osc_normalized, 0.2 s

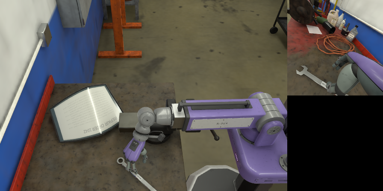R 585 154 133, -17 9 -98, 68 73 -5, 46, tips 15 17 122, 24 77 123, 7 78 123, -8 32 78, -18 32 70. Camera 564 708 1165, 0 -68 -73, -100 1 -1

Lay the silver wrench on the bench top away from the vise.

[0.000, 0.000, 0.000, 0.000, 0.000, 0.000, 0.02, 0.000, 0.000, 0.000, 0.000, 0.000, 0.000, 0.000, 0.000, 0.000, 0.000, 0.000, 0.000, 0.000, 0.000, 0.000]
